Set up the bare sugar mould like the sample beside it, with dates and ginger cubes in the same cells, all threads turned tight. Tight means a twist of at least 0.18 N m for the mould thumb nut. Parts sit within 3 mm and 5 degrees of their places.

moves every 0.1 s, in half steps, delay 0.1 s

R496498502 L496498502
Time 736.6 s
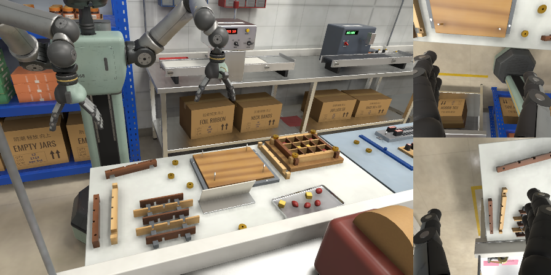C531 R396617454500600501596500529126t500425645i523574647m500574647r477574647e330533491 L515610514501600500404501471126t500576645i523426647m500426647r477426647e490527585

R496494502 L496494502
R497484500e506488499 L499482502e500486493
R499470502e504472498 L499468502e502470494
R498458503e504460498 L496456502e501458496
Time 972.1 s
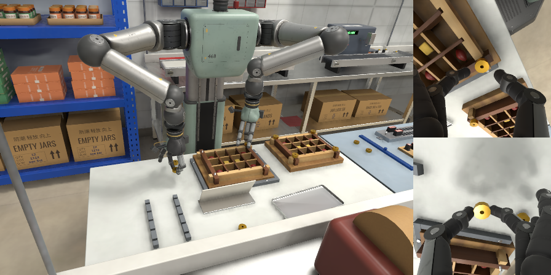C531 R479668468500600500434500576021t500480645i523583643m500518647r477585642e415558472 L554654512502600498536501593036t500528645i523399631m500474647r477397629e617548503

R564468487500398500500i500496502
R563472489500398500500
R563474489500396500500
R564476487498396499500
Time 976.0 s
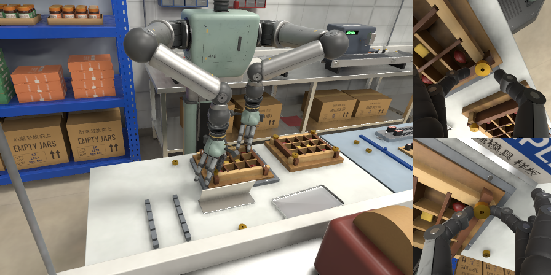C531 R515663459500600500437501422021t500479645i523578645m500518646r477582644e454549458 L554659512502600498537501593036t500528645i523399631m500474647r477397629e616552503

L500516503t500496500m500505500
hold
Lt500496500m500505500
Lt500496500m500505500
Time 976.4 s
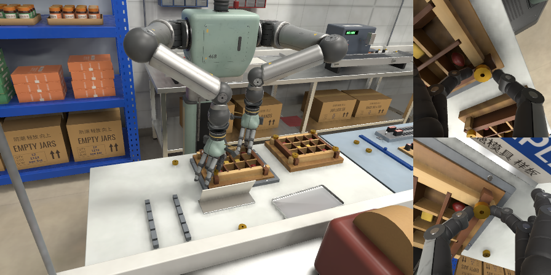C531 R515663459500600500437500422021t500479645i523578645m500518646r477582644e454549458 L554662512501600498534502594029t500525645i523400631m500478647r477397629e617555503

Lt500496500m500504500
Lt500496500m500503500
Lt500499500m500503499
Lt500497499i500499499m500508497r500503502
Lt500494498i500502502m500513495r500506505
R499500502500506500500 L499500502500508500500t500493497i500506505m500513495r500506505
R499500502500538500500 L500500503499548502500t500492497i500507505m500513495r500506505e502488501
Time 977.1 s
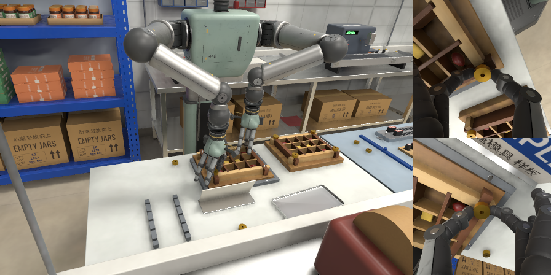C531 R515663459500600501437500422021t500479645i523578645m500518646r477582644e454549458 L554662512501600497534502594022t500522645i523401633m500482646r477400631e617555503

R499498502500570500500 L500498503499592502500i500507505m500513496r500506505
R499500502500584500500 L499498502499612502500r500507505
R499500502500588500500 L499498502498618503500i500506504r500507504e505484504
R499498502500588500500 L499498502498616503500i500506504r500507504
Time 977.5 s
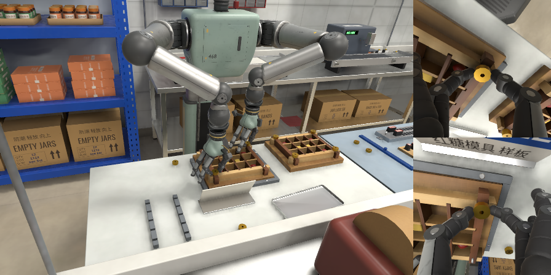C531 R515664459500600501410500457021t500479645i523578645m500518646r477582644e452552458 L554662512500600497580501560021t500521644i523409638m500482646r477407637e616553503

R499500502501588498500 L499498502498618503500i500506503r500507504
R499500502501586498500e494514501 L500498500498616503500r500507504e500484503
R498498503500588500500t500510497i500499500m500488496 L500498500498616503500i500503501r500507504
R499500504500588500500 L499498502498616503500i500505502r500506503e491480499
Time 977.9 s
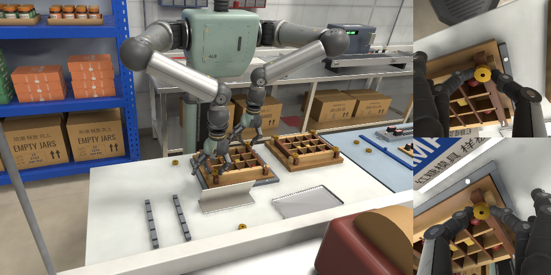C531 R515664459501600501402501521021t500479645i523578645m500518646r477582644e450556458 L554662512498600498597502476021t500521644i523416642m500482647r477416642e617549503

R500500503500588500500 L500498500499616502500
R500500503500588500500 L499498502499618502500i500505502
R500500503500586500500 L499498502498616503500
R500500503500586500500 L499498502498616503500
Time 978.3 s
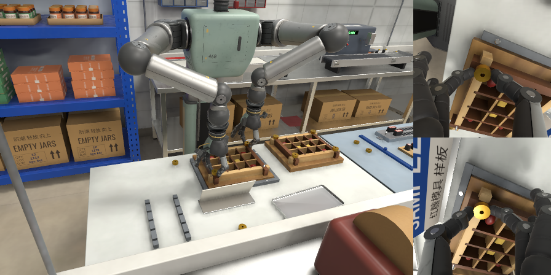C531 R515664459501600500437500577021t500479645i523577645m500518646r477582644e449560458 L555662512498600501543502410021t500521644i523420644m500482647r477421645e614545503

R500500503500586500500e500512500 L499498502498614503500e498500499
R500500503500588500500 L499498502498616503500
R500500503500588500500e506500499 L500498500498618503500
R500500503500588500500e508494499 L498498499498618503500
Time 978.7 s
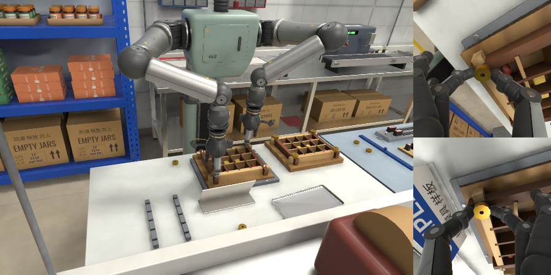C531 R515664459500600500497500600021t500479645i523577645m500518646r477582644e448563459 L555662512499600503458502409021t500521644i523422645m500482647r477422645e613544502

R500500503498588499500 L497498500498618503500e492502497
R500500503498586499500e500508500 L499498502496616502500e501512498
R500500503501588498500e508494499 L499498502498616503500
R500500503501588498500 L499498502498614503500
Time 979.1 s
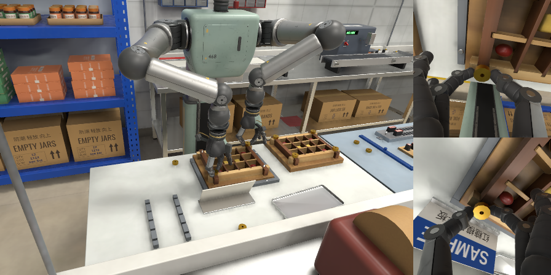C531 R515664459500600499560501580021t500479645i523577645m500518646r477582644e449563459 L555662512501600502403502476021t500521644i523422645m500482647r477422645e610543501

R500498503500588500500e504504501 L499498502498616503500e496498499
R500500503500588500500e508500499 L499500502498618503500e500508500
R500500503500588500500e508492499 L499500502498618503500
R500500503501588498500 L499498502498616503500
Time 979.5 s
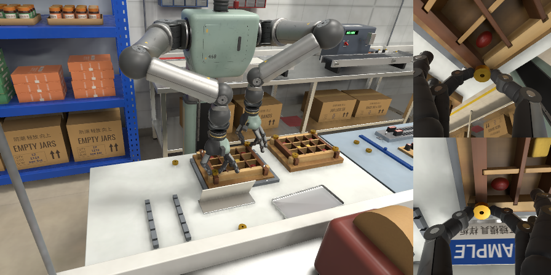C531 R515664459499600499597501526021t500479645i523577645m500518646r477582644e449562458 L555662512503600501419502559021t500521644i523422645m500482647r477422645e608543500

R500500503501580498500t500508497m500491497 L499498502499608502500t500495499m500510497
R500500503500550500500t500503499m500497499e503506500 L499498502499568502500t500498499m500503499
R500500503500518500500t500499500m500501500 L499498502499524502500t500500499m500499500
Lt500500499
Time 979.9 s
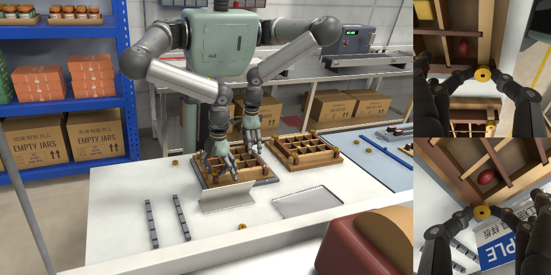C531 R515664459499600500596501472022t500479645i523577645m500519646r477582644e449563458 L555662512503600499479502598022t500522645i523422645m500482647r477422645e606540500

Rt500499500 L499500502500500500500m500499500
Rt500499500m500501500 Lt500501500m500499500
Rt500497500m500503500 L500498503t500503500i500498499m500496500r500498499
Rt500495500m500505500 Lt500504500
